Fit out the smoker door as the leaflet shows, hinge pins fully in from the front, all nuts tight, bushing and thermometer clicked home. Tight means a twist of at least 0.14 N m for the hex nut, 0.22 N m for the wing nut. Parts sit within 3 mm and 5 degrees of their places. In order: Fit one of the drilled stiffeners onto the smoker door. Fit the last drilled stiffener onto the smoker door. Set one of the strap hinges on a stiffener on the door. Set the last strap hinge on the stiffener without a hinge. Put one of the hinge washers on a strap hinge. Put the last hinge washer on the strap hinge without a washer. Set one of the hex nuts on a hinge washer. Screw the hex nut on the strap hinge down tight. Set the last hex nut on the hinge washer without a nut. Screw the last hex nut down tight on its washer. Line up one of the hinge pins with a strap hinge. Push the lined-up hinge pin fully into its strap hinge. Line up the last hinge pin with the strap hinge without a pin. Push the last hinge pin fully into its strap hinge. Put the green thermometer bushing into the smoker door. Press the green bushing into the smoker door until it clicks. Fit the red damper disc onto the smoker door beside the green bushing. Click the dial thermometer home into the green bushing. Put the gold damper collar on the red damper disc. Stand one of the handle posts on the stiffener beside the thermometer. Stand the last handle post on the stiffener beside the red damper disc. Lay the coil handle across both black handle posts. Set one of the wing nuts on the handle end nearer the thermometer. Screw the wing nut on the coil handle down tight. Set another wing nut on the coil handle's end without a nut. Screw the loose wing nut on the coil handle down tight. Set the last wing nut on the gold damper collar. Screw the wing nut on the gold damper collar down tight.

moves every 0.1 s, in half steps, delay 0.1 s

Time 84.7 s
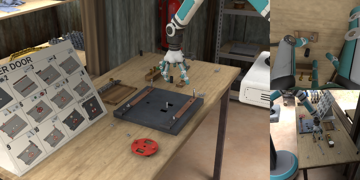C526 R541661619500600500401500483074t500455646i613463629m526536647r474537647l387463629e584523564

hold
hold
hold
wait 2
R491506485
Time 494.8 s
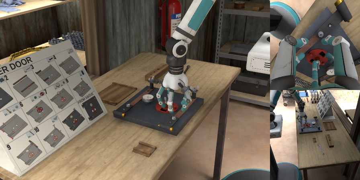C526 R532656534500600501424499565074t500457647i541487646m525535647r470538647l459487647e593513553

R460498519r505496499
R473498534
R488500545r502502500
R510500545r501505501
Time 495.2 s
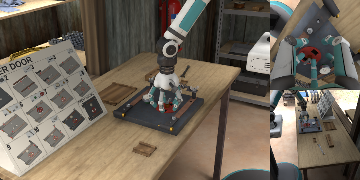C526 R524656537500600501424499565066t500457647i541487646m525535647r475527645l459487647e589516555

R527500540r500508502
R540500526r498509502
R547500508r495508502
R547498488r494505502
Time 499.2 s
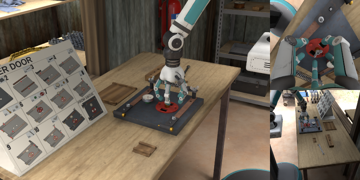C526 R531652545499600500424499565072t500457647i541487646m525535647r472537647l459487647e594510559

Rr502499500
R500496502t500502500i499500500m499498500l502500500
R495490516500506500500t500505500i496501500m497496500r503496500l505502500
R488484527500512500500t500508500i492502500m495493500r505494500l508503500
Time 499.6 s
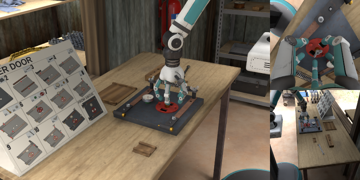C526 R531652545500600500424499565070t500457647i541487646m525535647r474535647l459487647e594510559

R490490525500512500500t500510500i490503500m494491500r506492500l510503500
R495500516500508500500t500511500i489503500m493491500r507491500l511503500
R499502508t500501499i499500499m499498499r501498499l503501499
Rt500505498i494502498m496494497r505494497l507502497
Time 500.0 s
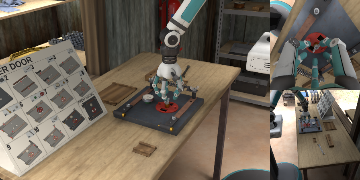C526 R528651549500600500429500571050t500468647i531490646m519526647r480528647l469490647e594510562

R502498500t500502500i499501500m499498500r501498500l502501500
Ri498501501m498498501r502498501l503501501
Rt500502501i498501501m499499501r501498501
Rt500499500i500500501m499500500r500499500l501500500
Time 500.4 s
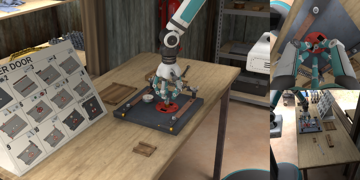C526 R528651550500600500430500571042t500472646i528491646m517523646r483524646l473491646e593510562

Rt500504499i495502498m497495498r503495498l506502498
Rt500501500i498501500m500499500r501499500l501500500
Rt500502500i497501499m499498499r502498499l503501499
Rt500499501i501499501m501502501r500501501l498499501
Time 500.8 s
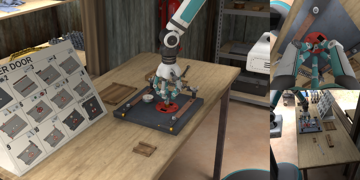C526 R528651549500600500430500571036t500473646i525492646m515521646r484521646l476492646e593510562

Ri500500501
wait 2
R504502500500488500500t500504500i497501500m499498500r502498500l503501500
R504506502500474500500t500505500i495502500m498496500r503496500l505502500
R504506502498468500500t500505500
R504506502498470500500t500505500i495502500m497496500r503496500l505502500
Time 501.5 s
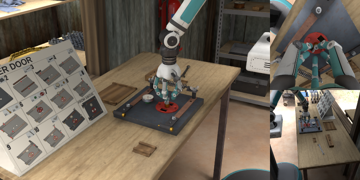C526 R528652550500600500423500564034t500476647i524492647m515521646r485521647l477492647e593511562

R504510502500482500500m497497500r502496500
R504514500t500505498i493502497m496495497r504494497l507502497
R502514500t500514493i480506489m489484490r511484489l519506489
R502512500t500499500i500499500m500499500r500500501l499500500
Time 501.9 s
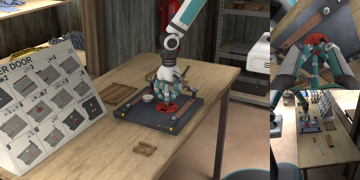C526 R528654550500600500415500552023t500481646i518494646m512516646r489516646l482494646e592512562

R502508500t500496502i505498503m502503503l495498503
R504506500500502500500r495505504l491497505
R504502500500516500500r496504503l495499503
R502498500500532502500r498501501
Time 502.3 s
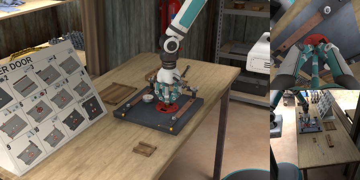C526 R528657550500600500415500553020t500481646i517494646m510514646r489515647l483494646e590514561

R502498498500538502500r500500499l499500500
R502498498500538500500r501499499
R502498498500538500500
R502498498500538500500i501502500
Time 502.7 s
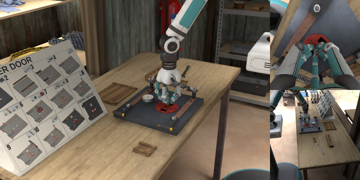C526 R528657549500600500431500573023t500481647i518493647m511515646r488518647l482494647e590514561

R502496500500538500500r500496499
R500498500500540500500i502504500
R500498500500540502500r500494498
R500498500500538502500i502505500
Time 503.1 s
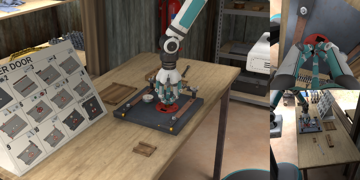C526 R528657549500600500455500589024t500481647i517491647m511515646r489519648l482494646e590514561

R500498500500538500500i502506500r499493498
R500498500500538500500i503506500
R502498500500538500500i503507500r499492497
R502496500498540500500i503508500
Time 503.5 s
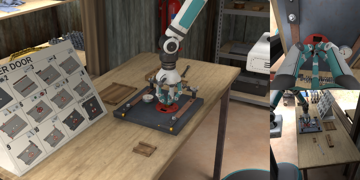C526 R528657549500600500482500598024t500481647i517491646m511515646r489518647l482494646e590514561

R500496500498540500500i503508500r499491497
R500498500500536502500i504509500
R502498500502522502500r499490497
R502496500500510500500i505510500
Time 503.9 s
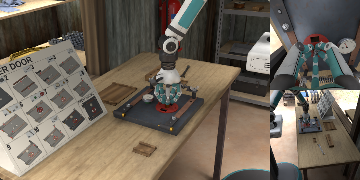C526 R527657549500600500510500599024t500481647i517491646m511515646r489519647l482494646e590514561

Ri505511500r499488496
hold
Ri505512500r498487496
R502498502500510502500i505513500r498486495
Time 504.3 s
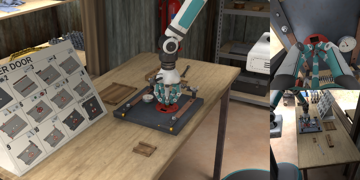C526 R527657549500600500514500599024t500481647i517491646m511515646r489519647l482494646e590514561

R502498502500522502500i506513500
R502496502500528500500i506514500r498486495
R502496500500530500500r498485495
R500496500500530500500i506515500
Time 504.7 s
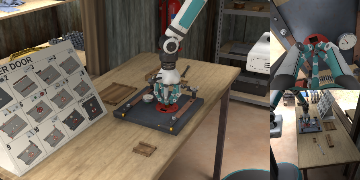C526 R527657549500600500526500597023t500481647i517491646m511515646r489518647l482494646e590514561

R502496502500530500500i506516500
R502498502500522500500i507516500r498484494
Ri507517500r498483494
hold
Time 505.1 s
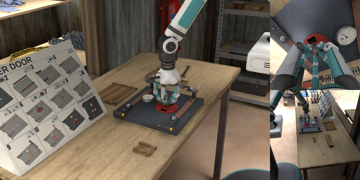C526 R527657549500600500543500590024t500481647i517491647m511515646r489519648l482494646e590514561

Ri508518499r498482493
Ri508519499
Rr498481493
Ri509520499r497481492
Rr497480492
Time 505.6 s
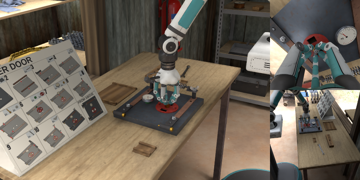C526 R527657549500600500543500590023t500481647i517491647m511515646r489518648l482494646e590514561

Ri509521498
hold
Ri509521498r497479491
Rt500499500i510521498m501501500r497480491l499500500
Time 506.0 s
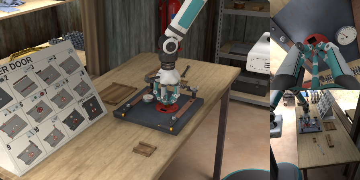C526 R527657549500600500543500590023t500481647i518492646m511515646r489518647l482494646e590514561

R504496502500492500500t500495500i514520498m503504500r494483491l496499500
R504496502500476500500t500492500i519519498m505507500r491487492l492497500
R504496502500468500500t500490500i523517498m507509500r488492493l490496500
R504494502500468502500t500489500i528514498m507510500r486497494l489496500
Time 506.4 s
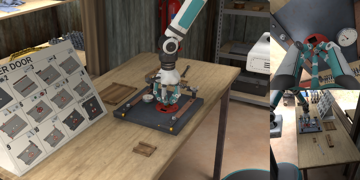C526 R527657549500600500535500594028t500477647i520494645m513518646r488516645l479493646e590514561

R502494504500466502500t500489500i530511498m507510500r485502496l489496500
R504496502500466500500t500488500i514495500m507510500r485507498l488496500
R504492500500478500500t500490500i501485502m506508500r496518505l490497500
R504484498500492500500t500494500i494485503r502517506
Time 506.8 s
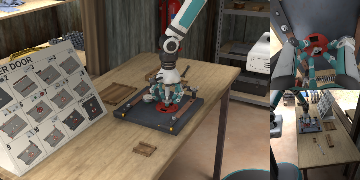C526 R527657549500600500510500600055t500463647i549505644m521529646r471516640l466489646e590514561

R500472498500498500500i494490502r506513505
R494460496i495493501r504507502
R483436488r502503501
R468414479i498497500
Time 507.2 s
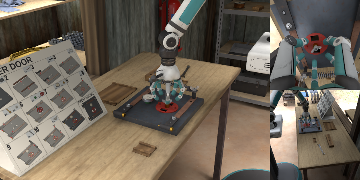C526 R527651548500600500506500600069t500457647i543490646m525535646r474534646l459487646e593511561

R458398472
R457392468
R462404473
R470426479
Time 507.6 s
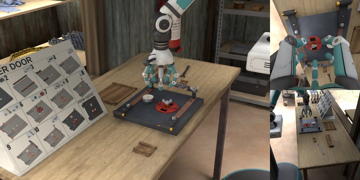C526 R518631543500600500506500600070t500457647i541487647m525535646r474535646l459487646e598506561

R479454486
R489476491
R496492496
R500496500
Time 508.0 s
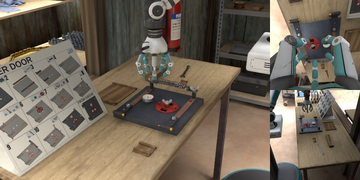C526 R513620539500600500506500600070t500457647i541487647m525535646r474535646l459487646e599506560

hold
hold
hold
hold
